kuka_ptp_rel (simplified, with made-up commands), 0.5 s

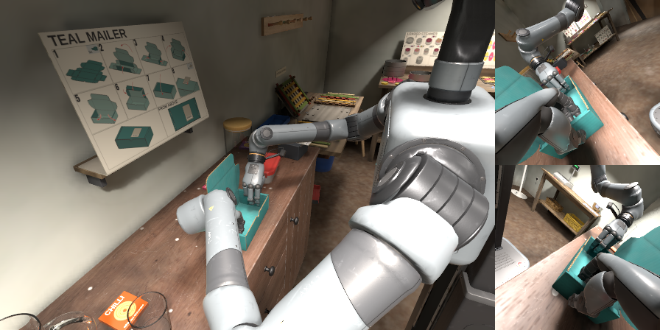R joints 24 52 -33 104 93 -73 -64, 483 -160 28, -2 7 -100, -14 99 7, 3, tips 17 33 124, 24 54 124, 6 52 122, -14 44 56. L joints 30 50 -46 114 84 -58 -41, 466 48 43, -1 -13 -99, -1 99 -13, 18, tips 17 -35 122, 26 -70 125, 6 -69 124, -14 -43 56. Torso joints 661. Base. Camera 155 559 626, 39 -78 -49, -90 -43 -4

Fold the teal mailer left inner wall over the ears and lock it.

R: PTP_REL {A1 -0.10, A2 0.12, A3 0.10, A4 0.06, A5 0.09, A6 -0.03, A7 -0.08}
R: GRIP(0.0)
L: PTP_REL {A1 0.11, A2 -0.12, A3 -0.07, A4 -0.13, A5 -0.04, A6 0.00, A7 0.03}
L: GRIP(0.0)
L: SET_thumb({thumb_x 3.9, thumb_y -27.0, thumb_z -11.8})
L: SET_index({index_x -1.0, index_y 16.0, index_z -4.4})
L: SET_middle({middle_x 0.0, middle_y 14.5, middle_z -5.1})
L: SET_ring({ring_x 0.3, ring_y 1.0, ring_z -1.3})
